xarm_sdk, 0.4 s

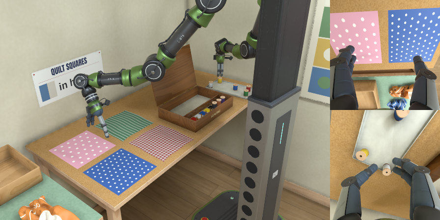R 557 -453 111, 0 0 -100, -69 72 0, 33, tips 0 -25 146, 12 24 147, -12 25 146. L 443 593 168, 0 0 -100, -100 0 0, 126, tips 0 75 145, 12 -74 147, -12 -74 147. Base. Camera -760 1213 965, 66 -58 -48, -67 -74 -4
right.set_servo_cartesian([557.3, -453.2, 111.3, 179.7, 0.0, -136.3])
right.set_gripper_position(222)
right.move_thumb(0.0, -25.4, 145.8)
right.move_index(11.5, 24.4, 146.6)
right.move_middle(-11.5, 24.8, 146.4)
left.set_servo_cartesian([442.6, 593.4, 167.6, 179.9, -0.1, -90.0])
left.set_gripper_position(850)
left.move_thumb(0.0, 75.2, 145.4)
left.move_index(11.5, -74.1, 146.5)
left.move_middle(-11.5, -74.1, 146.5)
base.move(0.0, 0.0, 0.0)

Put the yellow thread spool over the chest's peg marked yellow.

right.set_servo_cartesian([598.2, -513.5, 88.1, 179.9, 0.0, -144.5])
right.set_gripper_position(223)
right.move_index(11.5, 24.2, 146.6)
right.move_middle(-11.5, 24.9, 146.3)
